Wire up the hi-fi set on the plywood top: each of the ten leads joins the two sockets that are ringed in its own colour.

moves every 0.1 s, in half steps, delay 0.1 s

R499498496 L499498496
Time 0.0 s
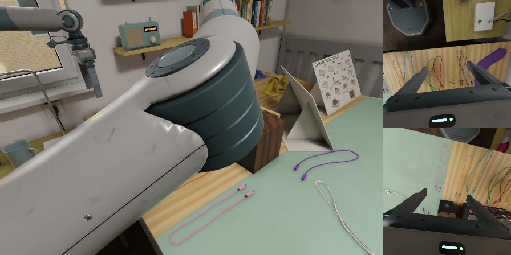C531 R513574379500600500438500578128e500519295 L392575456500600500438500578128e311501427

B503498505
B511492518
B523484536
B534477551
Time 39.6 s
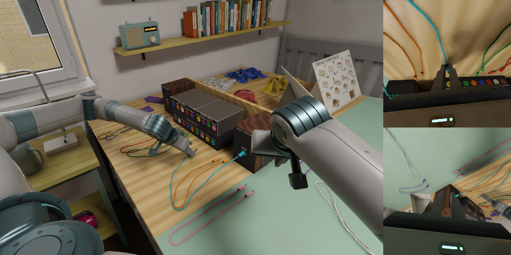C531 R549599362512582556402499522021e562563244 L490642429538582543425500566012e389583438

L551474512500532500500
L560488522500530500500
L557494524499524498500
L542498523
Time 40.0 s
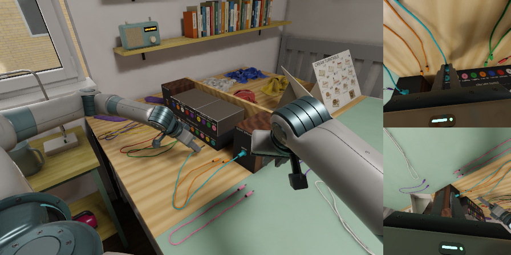C531 R549599362512582556402499522021e562563244 L498638431543582536436500577012e390579439

L526500517
L512502511
L506502506
L502500503
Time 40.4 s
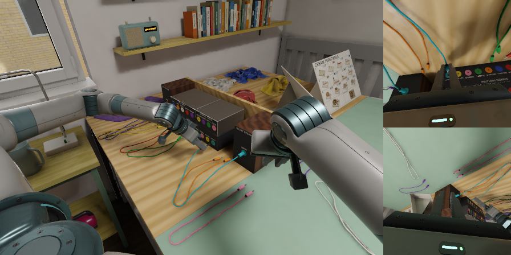C531 R549599362512582556402499522021e562563244 L503639434545582534439500580012e392579438

hold
hold
hold
hold
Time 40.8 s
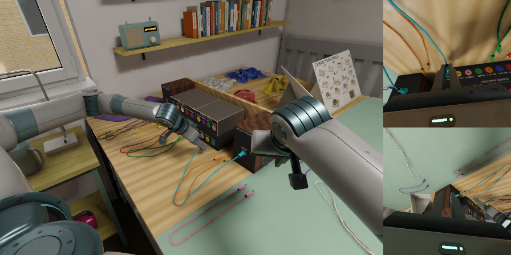C531 R549599362512582556402499522021e562563244 L504639434546582534439500579012e392579438

L506496501
L512496504502502499500
L516496506
L514498507
L512498511
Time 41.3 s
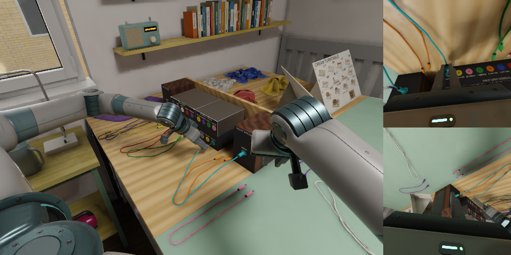C531 R549599362512582556402499522021e562563244 L505639434546582534440500580012e394579438

L509498511
L507498507
hold
L500498500
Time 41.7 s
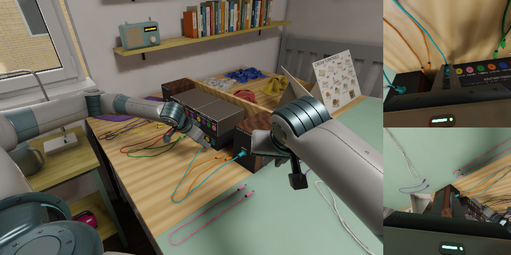C531 R549599362512582556402499522021e562563244 L508639436546582535440500580012e395579437

hold
hold
hold
L506498506e511492498
L512498511
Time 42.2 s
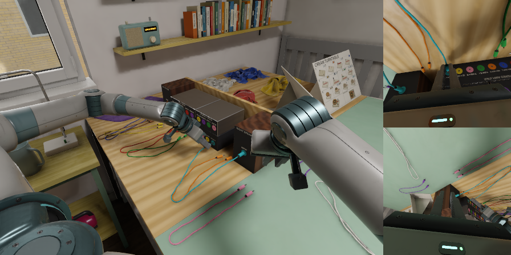C531 R549599362512582556402499522021e562563244 L508639436546582535440500580012e395579437

L520498516
L524498518
L524496518
L527496523
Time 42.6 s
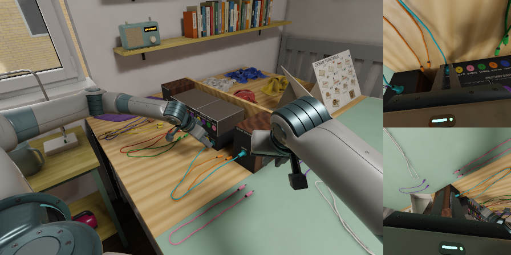C531 R549599362512582556402500522021e562563244 L510639438545582534440500580012e397578437

L520498516
hold
L504496502
L495496496
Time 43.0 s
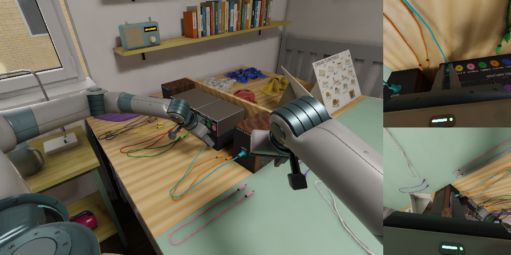C531 R548599362512582556402500522021e562563244 L512639440544583534440500580012e400577436

L492496496
hold
hold
hold
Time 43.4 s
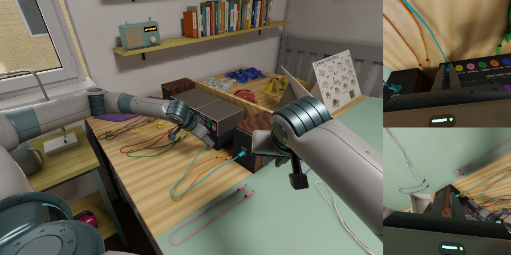C531 R549600362512582556402499522021e562563244 L512639440546582535440500580012e398578436

hold
hold
L497496499
hold
hold
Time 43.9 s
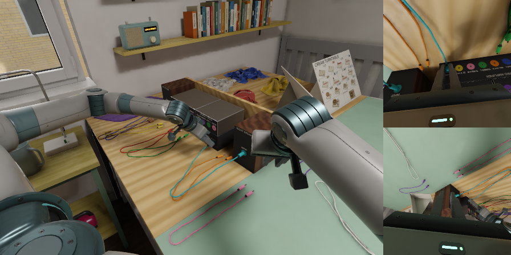C531 R549599362512582556402499522021e562563244 L512639440546582535440500580012e398578436

hold
L497498499
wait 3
L497498499500500500510
L497498499500500500507
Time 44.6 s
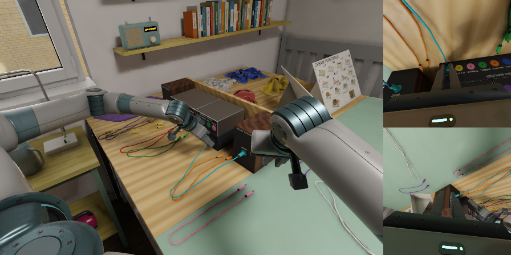C531 R549599362512582556402499522021e562563244 L512639440546582535440500580012e398578436

hold
L491488494
L483474485
L462460494500496500500
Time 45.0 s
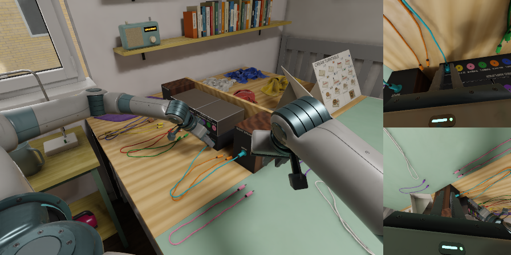C531 R549599362512582556402499522021e562563244 L512638439546582535440500580019e398578436

L440456514498492501500
L421466548498484501500
L412486578497480502500e433488523
L410504596497476502500e430494521
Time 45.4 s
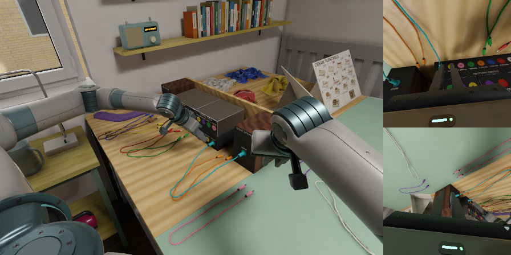C531 R549599362512582556402499522021e562563244 L502632443544582537436500576019e391575439

L410512603498474504500e430494518
L417512596499476503500
L426510583499480503500
L444506564498484501500
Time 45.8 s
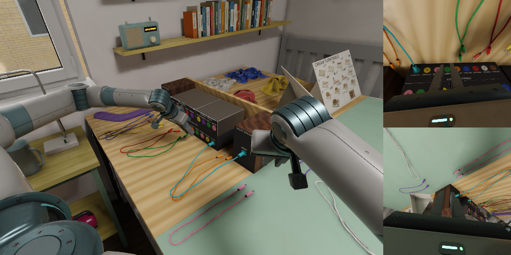C531 R549599362512582556402499522021e562563244 L488634460537583541425500567019e380574443

L460504544498488501500
L478502524
L487500513
L492498506
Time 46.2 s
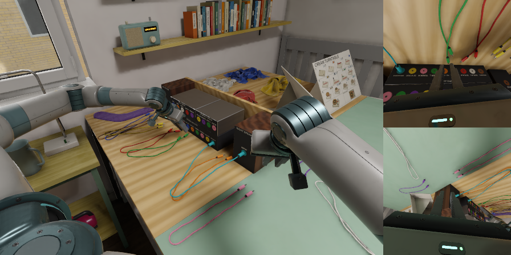C531 R549599362512582556402499522021e562563244 L482635467534584543421500562019e374575443

hold
hold
hold
hold
L497512495502498499500
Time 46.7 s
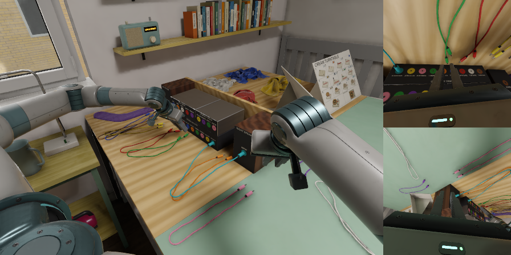C531 R549599362512582556402499522021e562563244 L481635468533584543421500562019e373575444

L493524490503498498500
L494536487505498497500
L493534490505498497500
L498532497
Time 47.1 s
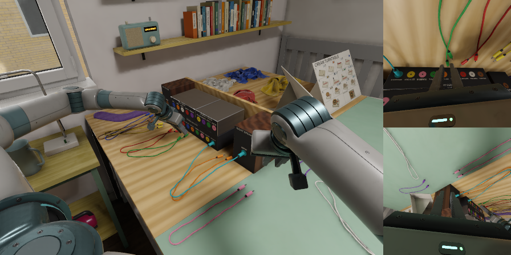C531 R549599362512582556402499522021e562563244 L481639466534583545421500561019e373577443

L501524504e505512497
L506520508e508508497
L505518511e511504498
L504512507e508508497
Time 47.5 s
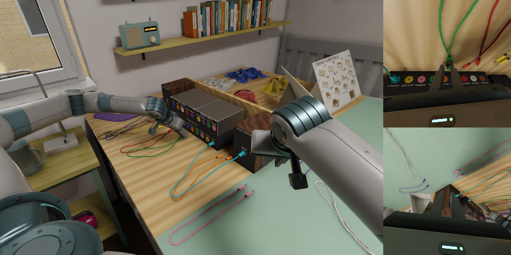C531 R549599362512582556402499522021e562563244 L481643467534582546420500560019e373580443

L498506504e503508498
L492502506e497504499
L485502510e491502501
L489502509e496500501
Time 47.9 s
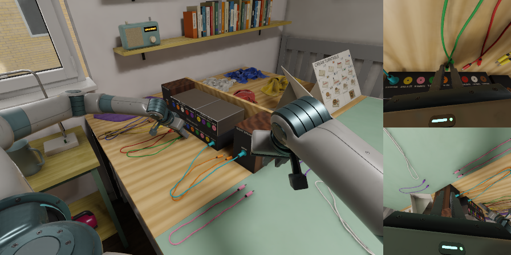C531 R549599362512582556402499522021e562563244 L481645468534582546420500560019e374581442

L497502507
L506502506
L510502508
hold
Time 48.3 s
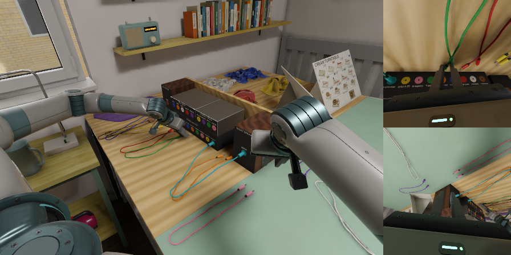C531 R549599362512582556402500522021e562563244 L481645469534582546420499560019e373580443

hold
hold
hold
hold
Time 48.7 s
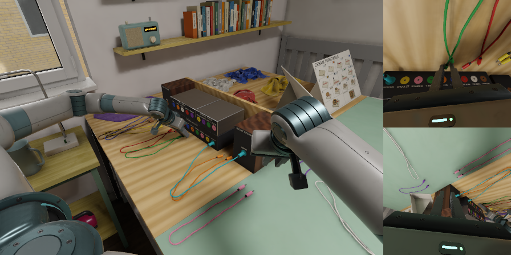C531 R549599362512582556402499522021e562563244 L482645470534582546420499560019e374580442

hold
hold
L496490498
L495480496
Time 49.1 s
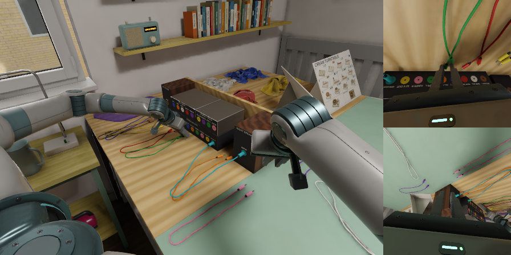C531 R549599362512582556402499522021e562563244 L482645470534582546420500560019e374580442

L495476496
L495478496
L495484496
hold
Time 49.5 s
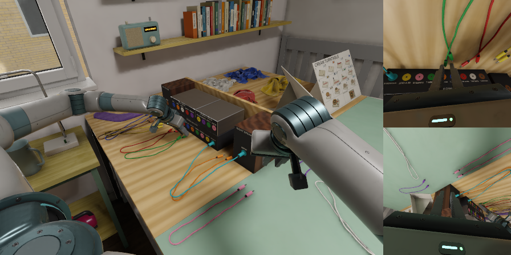C531 R549599362512582556402499522021e562563244 L482642469534582546420500560019e374579443

hold
hold
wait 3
L497494495502512499500
L496492491499524498500
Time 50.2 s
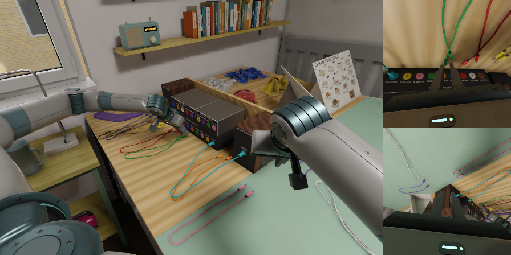C531 R549599362512582556402499522021e562563244 L482641469534582546420500560019e373579443

L494492487499534498500
L495498489499538498500
L497514492500528500500e479502502
L501528497500516500500e494508499
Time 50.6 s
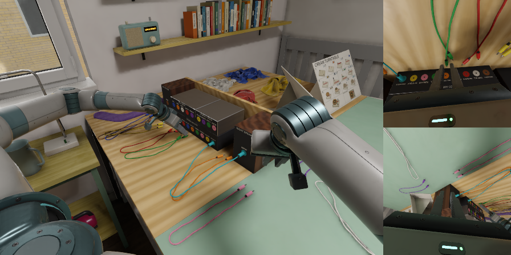C531 R549599362512582556402499522021e562563244 L481641467543582538433500574019e368578444

L502528499
L503520501
hold
hold
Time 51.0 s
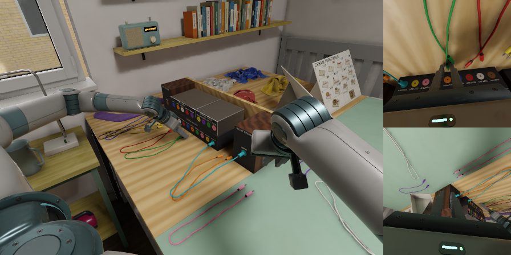C531 R549599362512582556402499522021e562563244 L482645467544582536436500577019e367579443

L497500499
L497500499500500500481
hold
hold
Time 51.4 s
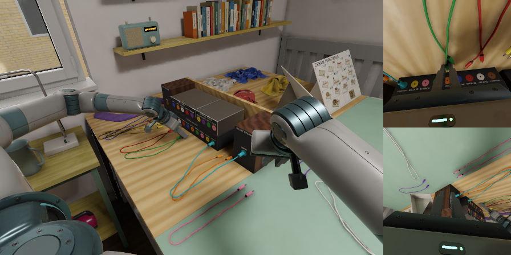C531 R549599362512582556402499522021e562563244 L482645467544582536436500577010e367579443

hold
hold
L497498499
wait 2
L491486494
L486472486
L494458470500502500500
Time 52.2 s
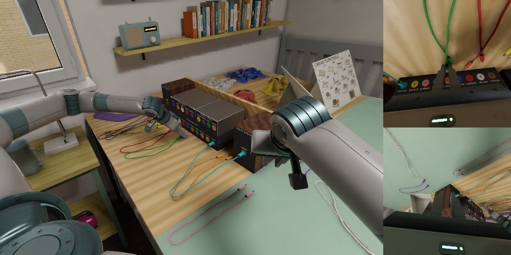C531 R549599362512582556402499522021e562563244 L482645467544582536436500577010e367579443

L509454456500506500500
L533464456500508500500
L547480469
L544496487500504500500
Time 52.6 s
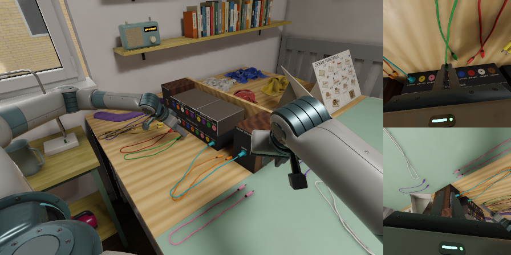C531 R549599362512582556402500522021e562563244 L483639461545582535438500579010e368576444

L530502502
L514502507
hold
L501498502
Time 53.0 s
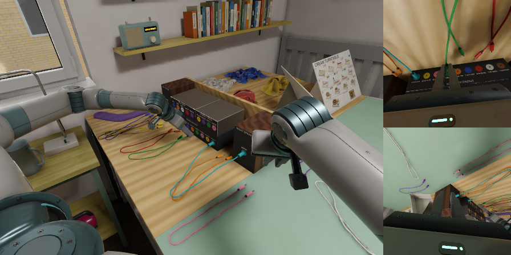C531 R549600362512582556402499522021e562563244 L489639461545582535439500580010e373577443

hold
hold
hold
hold
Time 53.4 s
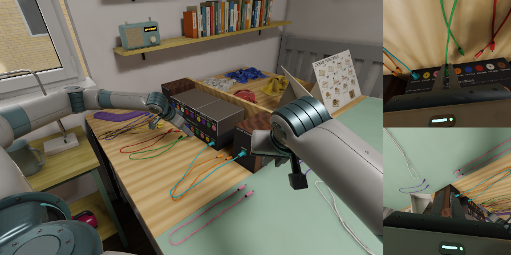C531 R549599362512582556402499522021e562563244 L490639461545582535440500580010e374577443

L504498499
L512496499
L516496502
L512496504e513496498
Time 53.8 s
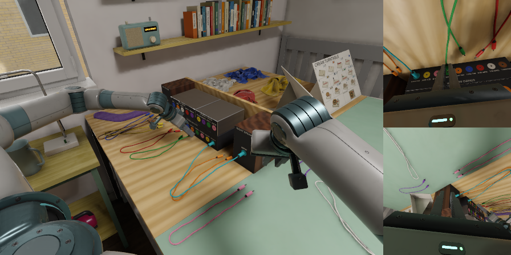C531 R549599362512582556402499522021e562563244 L491638461545582535440500580010e375577443

L510498508e513496498
L508498509e513496498
L507498507
hold
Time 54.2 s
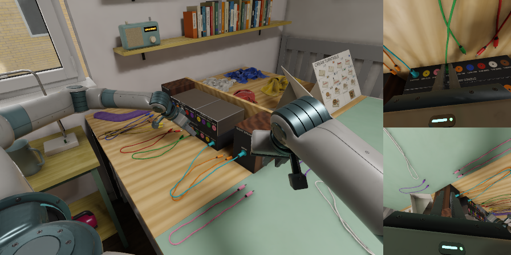C531 R549599362512582556402499522021e562563244 L493638462545582535440500580010e377576443

hold
L500498500501500497500
hold
hold
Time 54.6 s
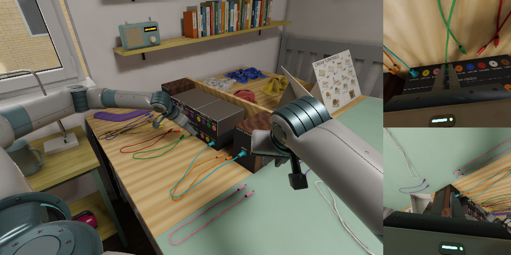C531 R549599362512582556402499522021e562563244 L493638462545582535439500580010e378576443

L499498498500500500500
hold
hold
hold
L505498504
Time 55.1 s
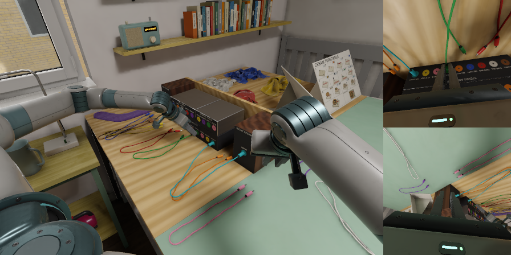C531 R549599362512582556402499522021e562563244 L493638462545582535439500579010e378576443

L510498508
L516498513
L519498514
hold
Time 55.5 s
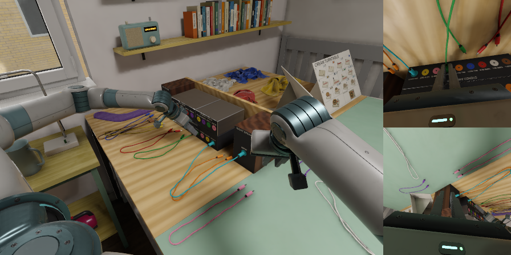C531 R549599362512582556402500522021e562563244 L494638463545582535439500579010e379576442

L511496509
L502496503
L493496497
L492496496
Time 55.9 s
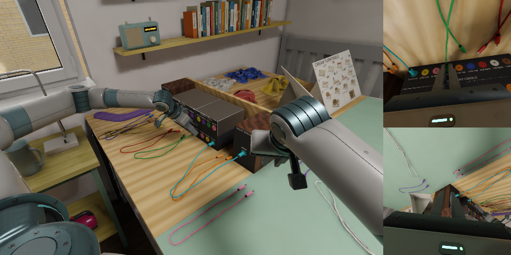C531 R549599362512582556402500522021e562563244 L495639463544583534439500580010e380576442

hold
hold
hold
hold
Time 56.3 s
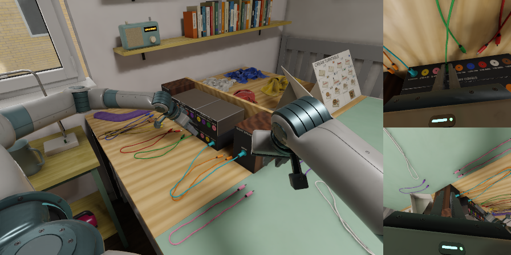C531 R549599362512582556402499522021e562563244 L495639463545582535439500579010e379577442

hold
L496496498
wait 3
L496496498500500500511
hold
hold
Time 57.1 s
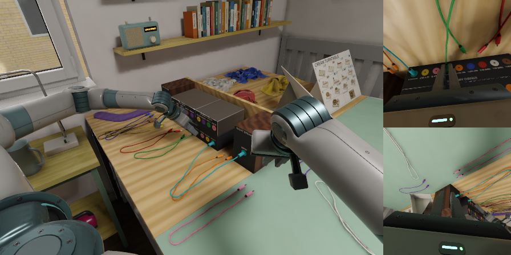C531 R549599362512582556402499522021e562563244 L495639463546582535439500579010e379577442

hold
R498492497 L493494497
R494478487 L483478489
R490460485500500500486 L472464483500498500500
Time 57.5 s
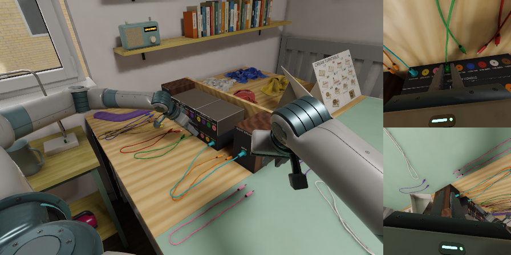C531 R549599362512582556402499522021e562563244 L494638463545582535439500580021e378576442

R480444499501500504500 L459456482500492500500
R471442532499500510500 L456462484500482500500
R468460574498500518500 L455476494500470500500
R467482609497498521500 L461490502500460500500
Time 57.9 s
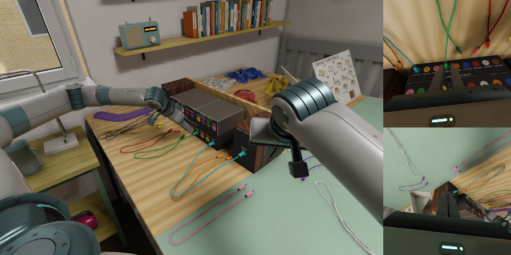C531 R547592361510582556402497522004e563561246 L489632460544582537436500577021e374574443

R467496628498498523500 L461498507500454500500
R466500633498498523500 L461500507500452500500e519502497
R466498633498500523500 L457500505500452500500e519502497
R465498632498500523500 L459500503500456500500
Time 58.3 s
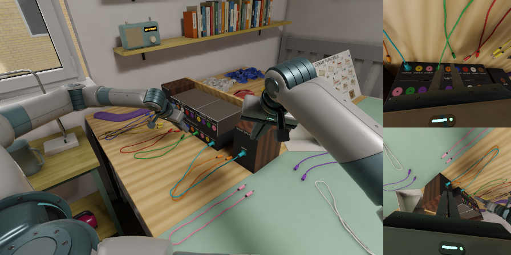C531 R541590384497584554404483521004e566564268 L482631461532582548417500556021e375574443

R465498632500498522500e486508634 L466502503500464500500
R466498633500498522500e480506631 L475502502500474500500
R466498633500498522500e473506629 L484502501500484500500
R466498633500500522500e467504628
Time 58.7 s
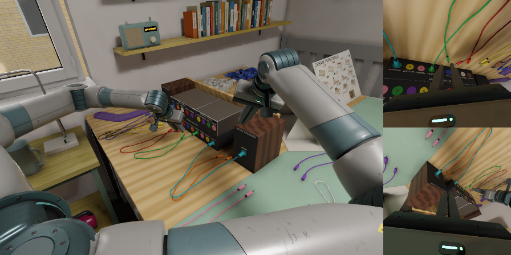C531 R536590407485583553407470520004e564565291 L477632462522582553408500538021e378574443

R468498632500500522500e461506625
R468498632500500522500
R468496632500500522500
R468496632500500522500
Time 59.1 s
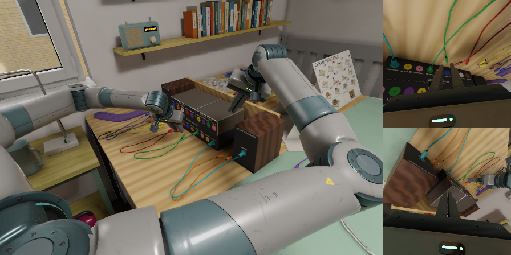C531 R531590429473581552411458520004e558566313 L476632462521582554407500536021e378575443

R468498632500500522500
R466508626500500522500
R462530609
R461552586
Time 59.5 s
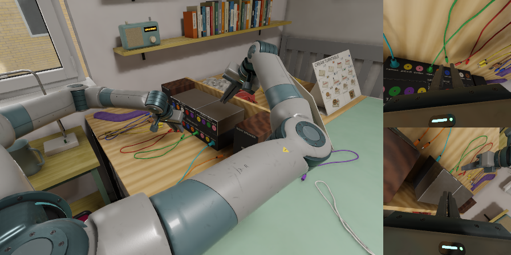C531 R526590449463578551417448520004e547565334 L476632462521582554407500536021e378575443

R468562557
R479560533
R490548514
R497540502
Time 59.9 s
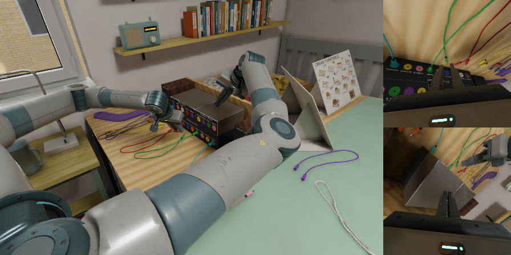C531 R520601462461577551418446520004e538569345 L476632462521582553407500536021e378575443

R499528498501500502500
R501522497
R499520498e495506503
R499528498
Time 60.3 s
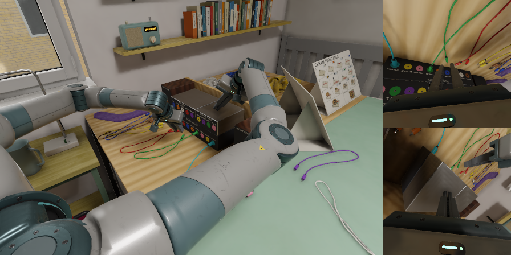C531 R520605462460576552419445519003e538572344 L476632462521582554407500536021e378575443

R499536498
R497540499
R496542498
hold
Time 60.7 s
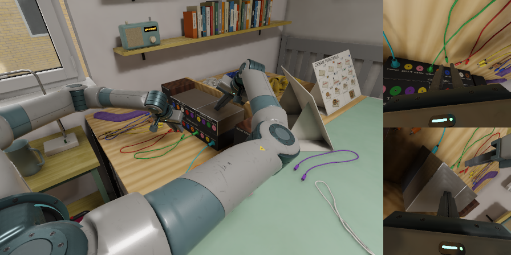C531 R520605462460575553419444518000e538572344 L476632462521582554407500536021e378575443

L499500503
hold
L499500503500498500500
hold
hold
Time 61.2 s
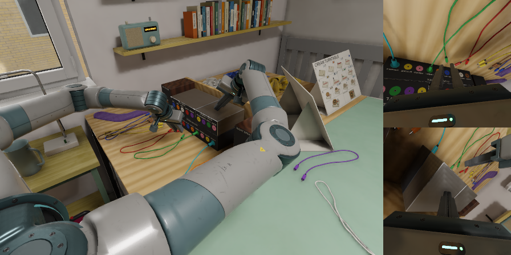C531 R521605462460575553419444518000e538573344 L476632462521582554407500536021e378575443

L503514508
R494540499493500497500 L504528514
L506546520
L508554523
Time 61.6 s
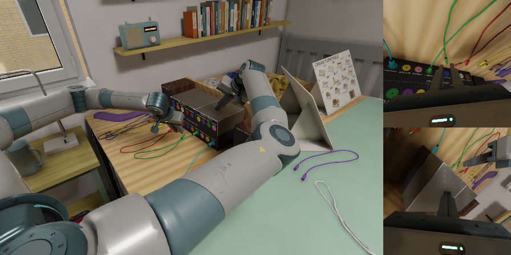C531 R521605462460575553419444518000e538573344 L476634463520582554406500535021e379576442

L508556523
L507548522
L504534514500500500500
L503520508
